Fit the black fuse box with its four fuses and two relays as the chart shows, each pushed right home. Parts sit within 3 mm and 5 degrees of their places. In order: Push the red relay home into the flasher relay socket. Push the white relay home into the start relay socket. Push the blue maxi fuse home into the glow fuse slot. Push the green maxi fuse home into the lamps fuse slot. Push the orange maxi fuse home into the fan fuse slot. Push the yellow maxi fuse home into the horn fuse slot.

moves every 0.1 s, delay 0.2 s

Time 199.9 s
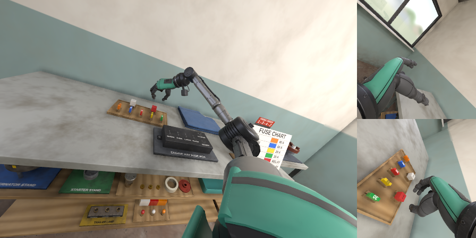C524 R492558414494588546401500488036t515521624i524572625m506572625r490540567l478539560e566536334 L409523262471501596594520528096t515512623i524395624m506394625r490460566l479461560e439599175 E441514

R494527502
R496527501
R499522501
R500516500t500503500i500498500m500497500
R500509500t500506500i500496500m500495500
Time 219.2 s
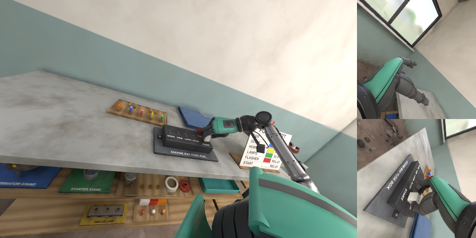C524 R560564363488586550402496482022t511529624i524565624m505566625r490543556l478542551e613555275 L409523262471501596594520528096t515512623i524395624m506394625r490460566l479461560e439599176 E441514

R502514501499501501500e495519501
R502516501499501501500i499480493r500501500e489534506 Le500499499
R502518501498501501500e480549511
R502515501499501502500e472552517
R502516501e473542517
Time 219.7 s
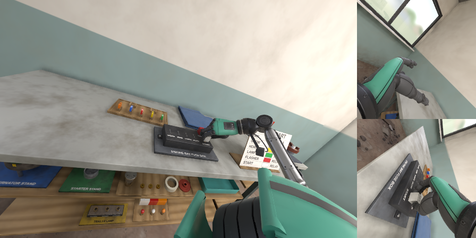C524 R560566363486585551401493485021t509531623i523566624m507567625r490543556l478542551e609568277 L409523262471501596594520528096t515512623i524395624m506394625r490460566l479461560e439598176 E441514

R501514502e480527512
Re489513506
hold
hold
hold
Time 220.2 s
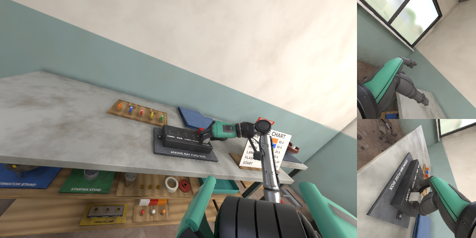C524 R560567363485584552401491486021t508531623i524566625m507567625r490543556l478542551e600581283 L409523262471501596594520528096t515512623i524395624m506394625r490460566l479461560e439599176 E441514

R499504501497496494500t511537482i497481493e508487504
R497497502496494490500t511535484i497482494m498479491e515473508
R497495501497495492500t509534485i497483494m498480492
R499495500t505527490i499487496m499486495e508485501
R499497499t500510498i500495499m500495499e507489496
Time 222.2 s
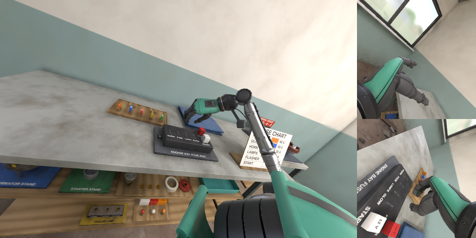C525 R532554371491588547402500481020t515528624i524564625m507563625r490540565l479539559e602554304 L409523262471501596594520528096t515512623i524395624m506394625r490460566l479461560e438598176 E441514

R449502515500501500500t500501500i500500501m499500500r501500500l500500501e477483530
R449502515500502500500t500506499i500498500m500497499r500500499l501500500
R448501515t501513495i499494498m500494497r500500497l501501498
R449502515500501500500t499498501i500501500m501502501r500500501l500501500
R449503515500501500500i501503501r500500501l500500501
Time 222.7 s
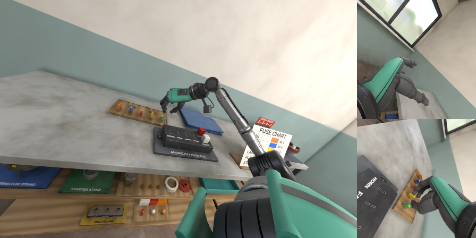C525 R504555379493588546401500485013t516534623i523562625m506561624r490540565l479539559e590544320 L409523262471501596594520528096t515512623i524395624m506394625r490460566l479461560e438599176 E441514

R450505515500502501500
R452509515500502501500
R456513514
R461517512500501500500
R467518510500502500500
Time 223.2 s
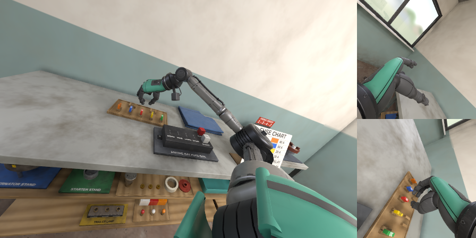C525 R477558387494589545401500487017t515531624i524563625m507563626r490540566l479539560e571535332 L409523262471501596594520528096t515512623i524395624m506394625r490460566l479461560e438599176 E441514

R477515508e483494506
R487510505
R495503502
hold
hold
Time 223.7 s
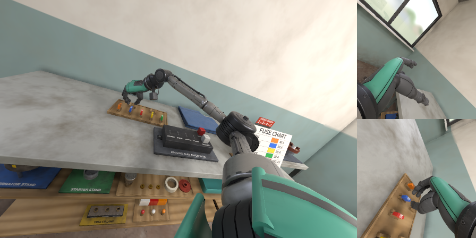C524 R464566391495589545401500489018t515531624i524563625m507563626r490540566l479539560e562533335 L409523262471501596594520528096t515512623i524395624m506394625r490460566l479461560e438599176 E441514

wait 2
R500502502
R500505504500499500500
R499511503
R499515502
R500515500
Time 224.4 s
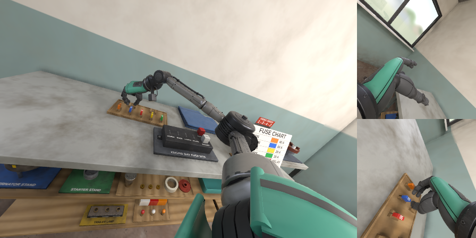C524 R463568393495589545401500488018t515531624i524563625m507563626r490540566l479539560e561533335 L409523262471501596594520528096t515512623i524395624m506394625r490460566l479461560e438599175 E441514

R500512500t500503500i500497500m500497500
R500507500t500506500i500495500m500494500
R500504500i500495500
Rt500505500i500494500m500494500
R501501500i500494500m500494500
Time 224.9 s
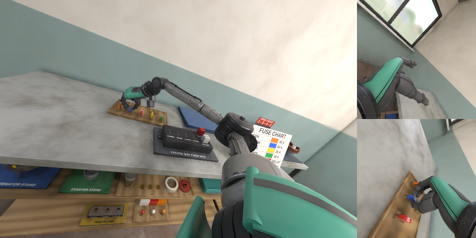C525 R463574393495589545401500488010t515534624i524560626m507560626r490540566l479539560e562535335 L409523262471501596594520528096t515512623i524395624m506394625r490460566l479461560e438599175 E441514

Rt501500500i500494500m499499500
Rt501510497i499496498m499495497
Rt504528488i497489495m499488493r500500498l500500498
R500500500t506542476i495482490m499481488r500500497
Rt507545472i495479489m498479487l501500497
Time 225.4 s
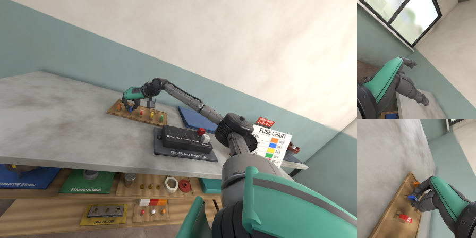C524 R463575393495589545401500488005t514535625i524555626m506556625r490540566l479539560e562535335 L409523262471501596594520528096t515512623i524395624m506394625r490460566l479461560e438599175 E441514

R500493499t507544473i494478489m498478487r500500497l501501497
R500485499r500500497
R502473499t508543474r500500497l500500498
R506464498r500500497l500500498
R518464494
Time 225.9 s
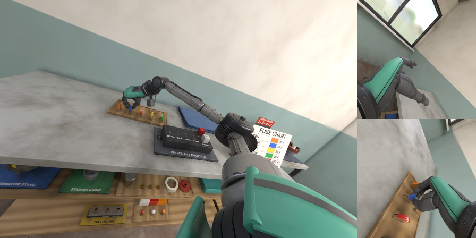C525 R463571393495589545401500488002t514538624i524555625m506556625r490540561l479540555e562534335 L409523262471501596594520528096t515512623i524395624m506394625r490460566l479461560e438599175 E441514

R532471490r500501497l500501498
R545482487500499500500
R551491484
R554496483500498500500i495477488r499501499l500501498
R554497483e539519477
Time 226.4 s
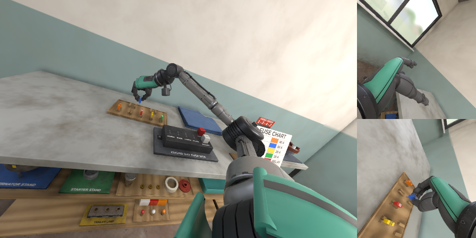C524 R478556388494589545401500487002t514538624i524555625m506556625r490541558l479541553e576537330 L409523262471501596594520528096t515512623i524395624m506394625r490460566l479461560e438599175 E441514

R554496483499498500500e533522476
R554497483499498499500t508542474r500501499e529523475 Le501500500
R554496483499498499500e527521473
R554495483e525518472
R554498483499499500500e521519472
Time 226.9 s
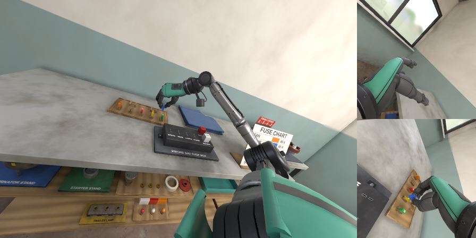C525 R507553378492589545401500484002t514538624i522555625m506556625r490542556l478541551e594547315 L409523262471501596594520528096t515512623i524395624m506394625r490460566l479461560e439598175 E441514

R553499484499498499500e517521473
R553497484e515518473
R552499484e512515475
R543510487499499500500e510515475
R530522490e508516475
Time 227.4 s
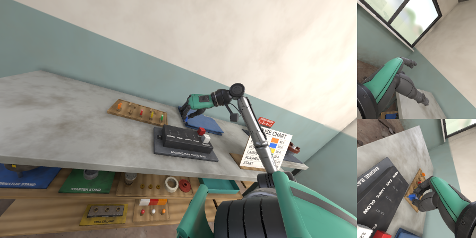C525 R535552370491589545402500481002t514538624i522555625m506556625r490542556l478541551e603558301 L409523262471501596594520528096t515512623i524395624m506394625r490460566l479461560e439599176 E441514

R516524495
R505517498500500499500
R501509500
Rt507542475r500501500
R500500500
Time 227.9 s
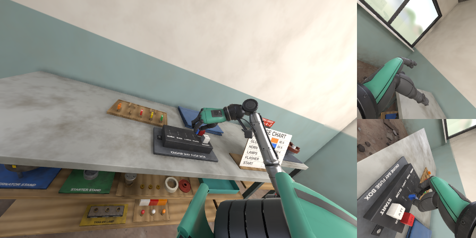C524 R546561366491589545402500480002t514538624i522555625m506556625r490542556l478541551e605563292 L409523262471501596594520528096t515512623i524395624m506394625r490460566l479461560e439599175 E441514

hold
hold
R501501500499500502500
R502502501497499504500
R502504502497499505500
R501505502498499503500
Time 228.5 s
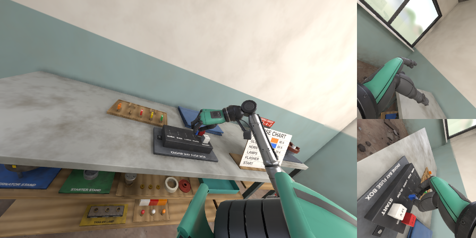C524 R546562366489589544402498480002t514538624i522555625m506556625r490543556l478541551e605564292 L409523262471501596594520528096t515512623i524395624m506394625r490460566l479461560e439599176 E441514

R501505500
R500505499
R500505500
R500505501
R500507501
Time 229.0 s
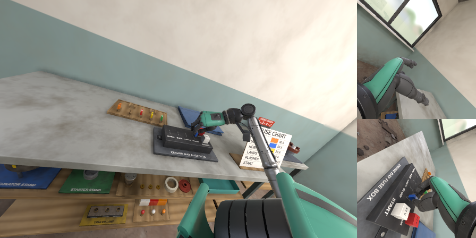C524 R547564367486590541402494479002t513538624i522555625m506556625r490543556l478541551e605565291 L409523262471501596594520528096t515512623i524395624m506394625r490460566l479461560e439599176 E441514

R500508501
R500508501
R500509501
R500511501
R500513502
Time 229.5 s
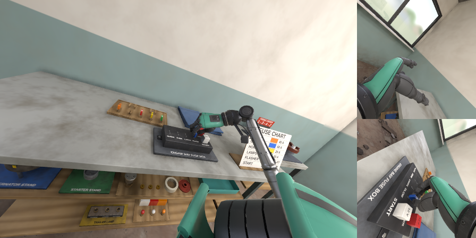C524 R546566367485590542402494479002t513538624i522555625m506556625r490543556l478541551e605565291 L409523262471501596594520528096t515512623i524395624m506394625r490460566l479461560e439599176 E441514

R500515502t509542474e499506497
R500516502e498507498
R500515503
R500517503
R500502502499500500500 L500501503
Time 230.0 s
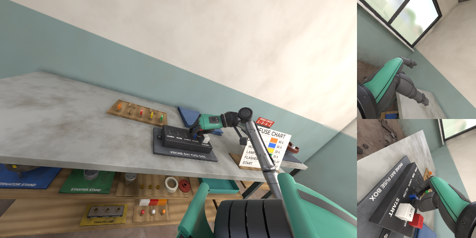C524 R546568367485589543402494479002t512538624i522555625m506556625r490543556l478541551e605567291 L409523262471501596594520528096t515512623i524395624m506394625r490460566l479461560e439599176 E441514

R500502502499500499500
R500503502
hold
hold
hold
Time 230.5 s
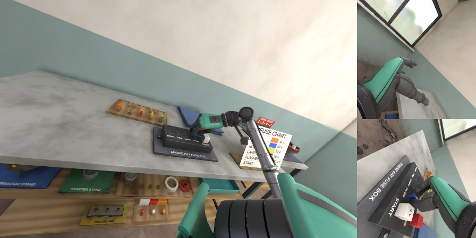C524 R547567367485589542402494479002t513538624i522555625m506556625r490543556l478541551e605566290 L409523262471501596594520528096t515512623i524395624m506394625r490460566l479461560e439599176 E441514

R500502501498500499500
R500500501 L500500501
R500498501
R500496501
hold
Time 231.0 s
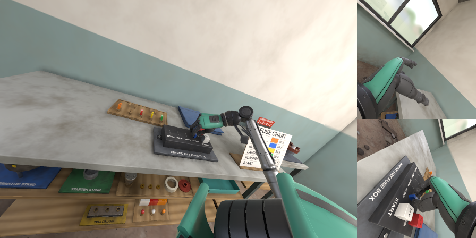C525 R547567367486590541402494479002t514538624i522555625m506556625r490543556l478541551e605565290 L409523262471501596594520528096t515512623i524395624m506394625r490460566l479461560e439599176 E441514

R500496500501500500500
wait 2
R500499500t502524490i498488495m499488494
R500501500501499500500t499500500i500499500m500499500
Rt500499500i500501500m500501500
R500500501t501499500i500502500m501502500
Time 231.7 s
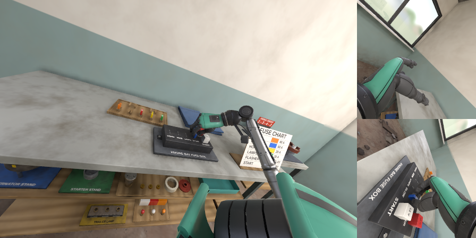C525 R547567367486590541402494479003t514538624i522556626m505556626r490543556l478541551e605565290 L409523262471501596594520528096t515512623i524395624m506394625r490460566l479461560e439599176 E441514

R500496501t501499499i500502499m500502499
R500489500t500498500i500502500m500502500
R499478501t500495500i500505500m500505500r500498503l500500502
R495471503t500496500i500504500m500504500r500497503l500499503e496490517
R482476512500501500500t501496500i501503500m500504500r500498506l501497504e492486525
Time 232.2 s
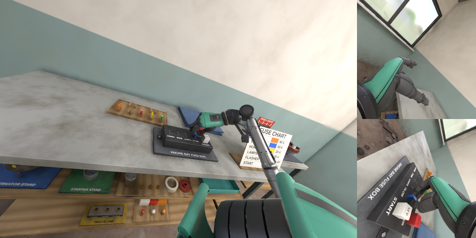C525 R546562367486590542403495478011t514534624i523560626m506560626r490543557l478541551e605563293 L409523262471501596594520528096t515512623i524395624m506394625r490460566l479461560e439599176 E441514

R469485522r500499505l501498505e489484529
R461494527500502499500t501499500i501501500m501501500l500500503e487482530
R458501529501503499500r500500502l500500503
R457504529501503499500r500500502
R458506529501503499500r500500502
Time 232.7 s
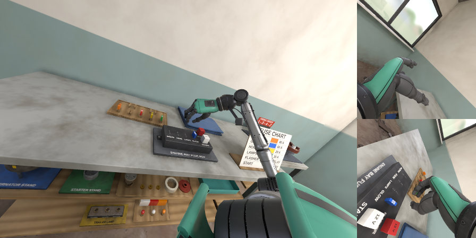C524 R533555377487590541402495480018t515530624i524563625m506564626r490540563l478539557e599555308 L409524262471501596594520528096t515512623i524395624m506394625r490460566l479461560e439599175 E441514

R460510527501503499500r500500502l500500502
R463514526502503499500
R467518523502503499500
R473519519501503499500
R482515513501502499500
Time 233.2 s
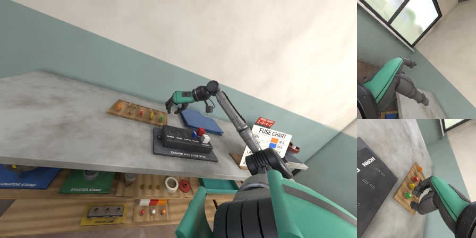C524 R512560392492590543401498486019t515530624i524563625m507564625r490540566l478539560e589545320 L409524262471501596594520528096t515512623i524395624m506394625r490460566l479461560e439599175 E441514

R489510508501502499500
hold
R499501500
hold
hold
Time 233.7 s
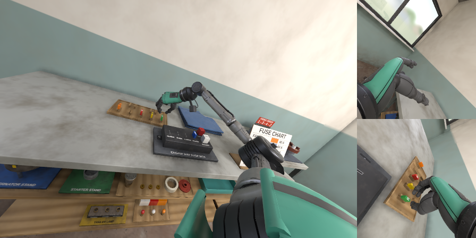C524 R504566397495590544401500489019t515530624i524563625m507564625r490540566l478539560e586542323 L409524262471501596594520528096t515512623i524395624m506394625r490460566l479461560e439599175 E441514

hold
R500502501500499500500
R501506502500498500500
R501511501
R500515501e501506497
R500515500
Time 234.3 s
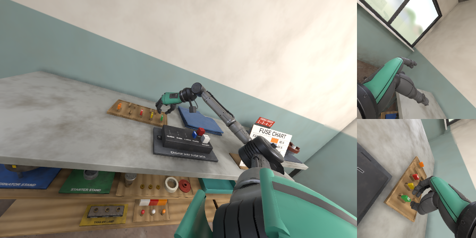C524 R504568397494590544401500487019t515530624i524563625m507564625r490540566l478539560e586543323 L409524262471501596594520528096t515512623i524395624m506394625r490460566l479461560e439599175 E441514

R500511500t500502501i500497500m500497500
R500507500t500504501i500495500m500495500
R500503500t500504500i500495500m500494500
R500501500t500506500i500495500m500494500
R500501499t500506500i500495500m500494500
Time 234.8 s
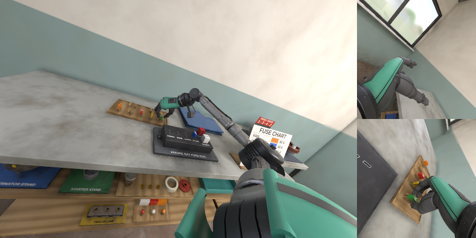C525 R505574398494590544401500487013t515532625i524560626m507560626r490540566l478539560e587544322 L409523262471501596594520528096t515512623i524395624m506394625r490460566l479461560e439599176 E441514

Ri500494500m500494500
Rt500503499i500499499m500498499
Rt502520492i498492496m499491495r500500499l501500499
Rt505536481i496485492m498484490r500500497l501500497
Rt507545472i495478489m497478486
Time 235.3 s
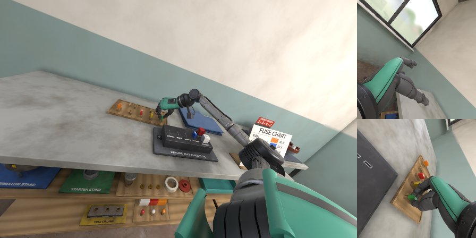C524 R504574397494590544401500487006t515535625i524556626m507555626r490540566l478539560e587544322 L409523262471501596594520528096t515512623i524395624m506394625r490460566l479461560e439599176 E441514

Rt507543473r500500497
R500497500t507542474i496477489r500500497l501501497
R500491500m497477486
R500481500r500500497
R501470499i496477488r500500497l500500498
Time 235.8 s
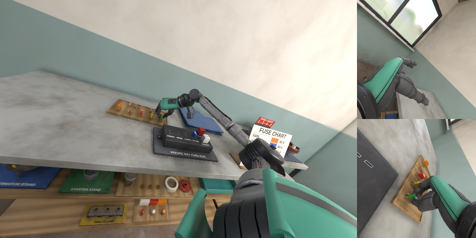C525 R505574397495590544401500487002t515538624i523556625m507555626r490540561l479540555e587544322 L409523262471501596594520528096t515512623i524395624m506394625r490460566l479461560e439599176 E441514

R507465493
R516466484r500501497l500500498
R525473475500499500500
R532483468500497500500e521516480
R536491465500497500500t506542474i494478489m497477485r499501499l500501499e522522476
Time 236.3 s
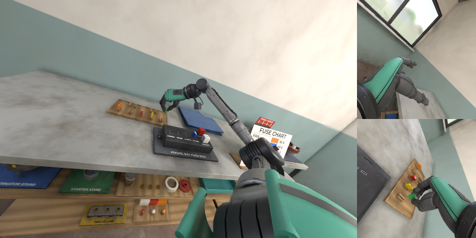C525 R509558393494590544401500487002t515538624i525555625m507555626r491540558l479540552e589544320 L409523262471501596594520528096t515512623i524395624m506394625r490460566l479461560e439599176 E441514

R537493463500497500500e521521474
R537494463499497500500e519519473
R537495463499497499500i495477488r500502499l500501499e517520472
R532504468499497499500e514521472
R524518476
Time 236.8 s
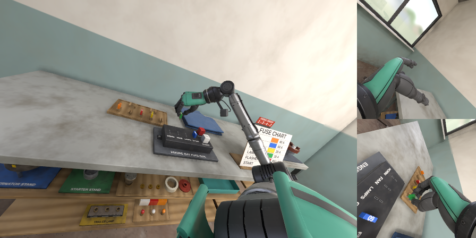C524 R528553374491589544402500482002t515538624i523556625m507555626r490542556l478541551e600556306 L409523262471501596594520528096t515512623i524395624m506394625r490460566l479461560e439599175 E441514

R514523486499499500500
R506520494
R501512498
hold
hold
